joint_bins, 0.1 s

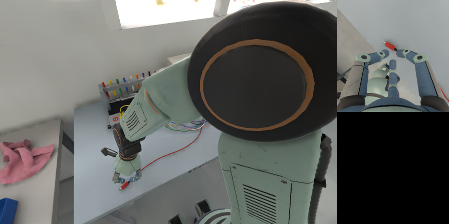R joints -30 11 127 20 32 83, 282 248 59, -8 26 -96, 32 -91 -27, 20, tips 0 -19 146, 16 9 147, -15 9 147. Torso joints 233. Base. Camera 47 177 631, 62 -29 -73, -42 -91 0

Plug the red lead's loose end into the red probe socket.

126 131 127 127 126 130 38 128 128 128 128 128 128 128 128 128 128 128 128 128
